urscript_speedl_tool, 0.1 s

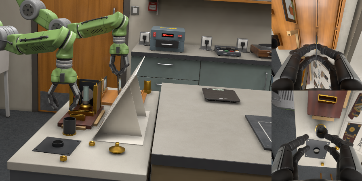R -249 427 1371, 0 100 0, 100 0 4, 42, tips 19 -29 147, 18 29 147, -18 29 147, -18 -29 147. L -60 387 1841, 5 100 0, 99 -5 -12, 0, tips 18 5 145, 18 -8 146, -18 -7 146, -18 5 145. Base. Camera 543, 1 25 97, 100 -6 0

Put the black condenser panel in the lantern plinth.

speedl(in_tool([0.000, 0.000, 0.000, 0.00, 0.00, 0.00]), a=5) # right
rq_move(170) # right
set_thumb([0.000, 0.000, 0.000]) # right
set_index([0.000, 0.000, 0.000]) # right
set_middle([0.000, 0.000, 0.000]) # right
set_ring([0.000, 0.000, 0.000]) # right
speedl(in_tool([-0.047, -0.014, -0.161, 0.05, -0.05, -0.27]), a=5) # left
rq_move(255) # left
set_thumb([0.000, 0.000, 0.000]) # left
set_index([0.000, 0.000, 0.000]) # left
set_middle([0.000, 0.000, 0.000]) # left
set_ring([0.000, 0.000, 0.000]) # left
set_base([0.000, 0.000, 0.00])
